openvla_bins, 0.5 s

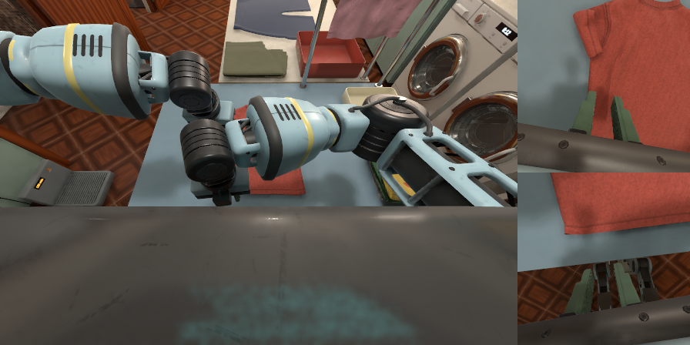R -75 64 441, 0 45 89, 99 -10 5, 29. L -113 -126 508, 3 15 99, 99 9 -5, 23. Base. Head 0 63. Camera 1317, 0 -45 -89

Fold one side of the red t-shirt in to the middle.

117 132 128 128 136 143 67 133 122 131 133 122 112 53 128 128 128 128 128
